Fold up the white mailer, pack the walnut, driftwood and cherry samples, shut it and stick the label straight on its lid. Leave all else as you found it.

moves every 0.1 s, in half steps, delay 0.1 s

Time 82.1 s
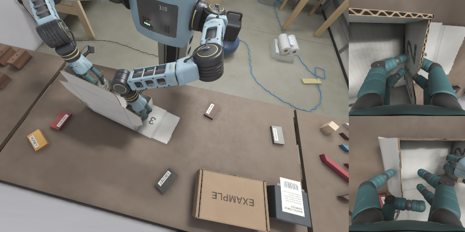C564 R422641352519598491589479459044t519469630i519529631m481530631r481522585e379588426 L474668329524596488587473459000t519508629i519495628m481491631r481506629e534591339

Rt500503499
Rt500503499
Rt500503499
Rt500503499
Rt500503499
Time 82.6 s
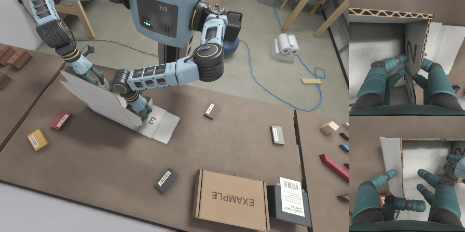C564 R422641352519598491589479459041t519472629i519529631m481530631r481522585e379588426 L474668329524596488587473459000t519508629i519495628m481491631r481506629e534591339

Rt500503499
R498498501498500495500t500503499
R484496507489500474500t500503499
R468494516478500451500t500503499
R455492522471500434500t500503499
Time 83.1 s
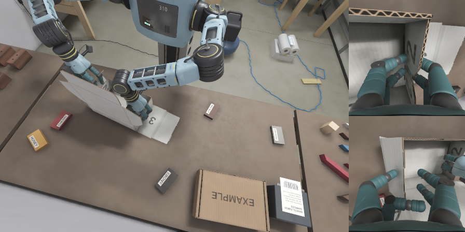C564 R421640353531594486585466461037t519476628i519529631m481530631r481522585e376592432 L474668329524596488587473459000t519508629i519495628m481491631r481506629e534591339

R450492525466500430500
R448494525466502430500
R448498525466502430500
R442504528466502428500
R436508529466502428500
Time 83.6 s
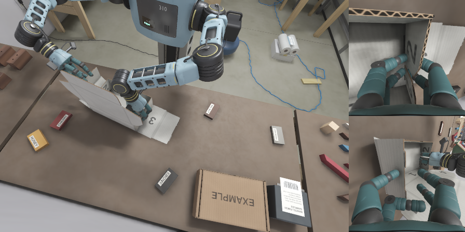C564 R410638358573559466554419475036t519478627i519529631m481530631r481522585e371603453 L474668329524596488587473459000t519508629i519495628m481491631r481506629e534591339

R432516530467502431500
R437526530470500439500
R450542525479500457500
R464556518e505530482
R479566512e504522481
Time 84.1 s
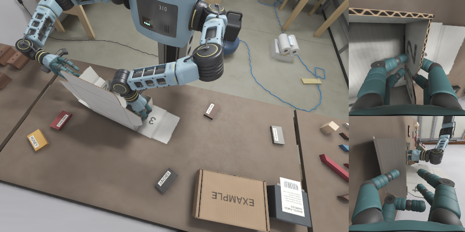C564 R398644364589519458518402492035t519478627i519529631m481530631r481522585e372612457 L474668329524596488587473459000t519508629i519495628m481491631r481506629e534591339

R492568506500500500500
R504566500502500504500
R514558496
R514538496502500504500
hold
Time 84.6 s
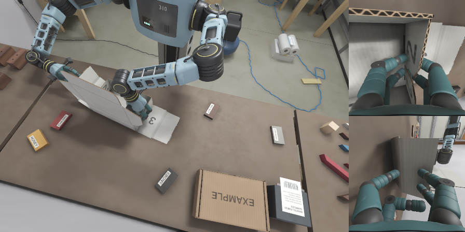C564 R397657364589520458518402492035t519478627i519529631m481530631r481522585e373616453 L474668329524596488587473459000t519508629i519495628m481491631r481506629e534591339

R504506500
hold
hold
R504498498501500502500 L504510500499500498500
R518500492502500505500 L505510502498500495500
R533502485504500509500 L503510503496500491500
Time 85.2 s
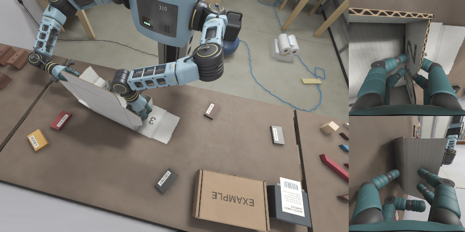C564 R398658364588521458519402491035t519478627i519529631m481530631r481522585e373616453 L474668329525596488587473459000t519508629i519495628m481491631r481506629e533591340

R544504480504500509500 L503512503495498489500
R546502480 L503512503494498487500
R542498481498500496500 L503512503495500489500
R540492482494500487500 L504512500496500491500
R537488484493500485500i500501499 L504510500497500493500
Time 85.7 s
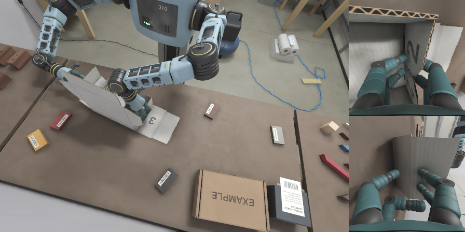C564 R406659360588524459522403490036t519478627i519529631m481530631r481522585e373617451 L474668330531594485585465460000t519508629i519495628m481491631r481506629e529591341

R537484484494500487500
R535480485498500496500
R537480484502500504500
R537480484508500518500
R535482485514500531500 L507510501500498500500
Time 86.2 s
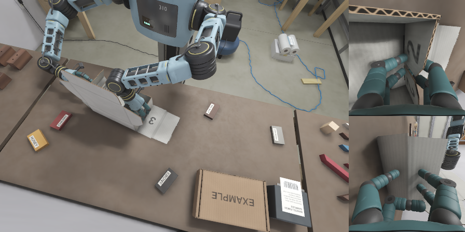C564 R413655356589519459517402492036t519478627i519530630m481529631r481522585e373617450 L474668330533593484584463460000t519508629i519495628m481491631r481506629e528591341

R532486488522500549500i500500501 L507510501504498509500
R526492489530500561500 L508510499509500520500
R524496489533500569500 L510508498512500527500
R522498490533500573500 L510508498515500528500
R520502491533500575500e505430438 L510510498515500528500
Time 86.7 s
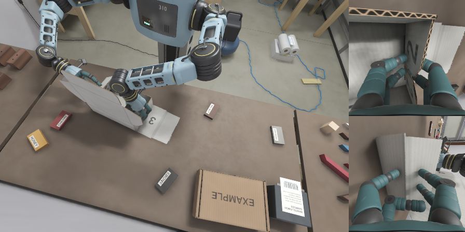C564 R419654354574558466553419475037t519478627i519531631m481530631r481522585e372605446 L474668329522597489588475459000t519507629i519494628m481491631r481506629e536592339

R517504490534500577500i500499500e517428420 L508510499514500527500
R517508490536502576500i500499499e527428409 L508510499512498527500
R517512490536502576500 L508510499511498526500
R517514490534502577500i500502500 L510510498508500518500
R516520491535500574500i500505501 L512512497507500510500
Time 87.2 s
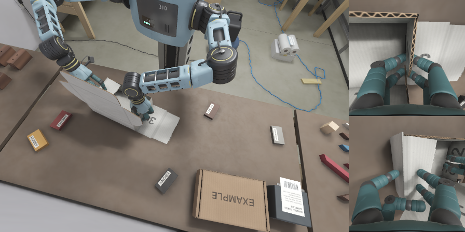C564 R421655353531594485585466460032t519478627i519526630m481527630r481522585e377591428 L474668329503600498591496458000t519506628i519493629m481490631r481504628e547593338

R513520494534500572500i500509502 L514512496
R507520497534500570500 L514512498
R506518499533500569500i500499500
R506516499532500567500i500497500 L509512500
R504514500532500562500
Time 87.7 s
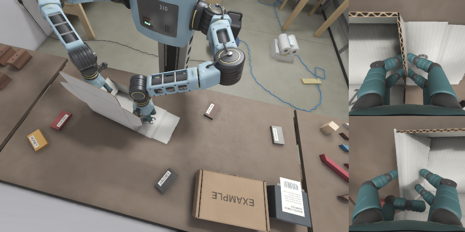C564 R422659352480598508588522459038t519478627i519532631m481525630r481522585e395584407 L477668328500600500591500458000t520505628i519492629m481490631r481504628e550594338

R499510503531500559500
R494508507524500544500
R487504510514500527500
R480500513508500512500
R476498515
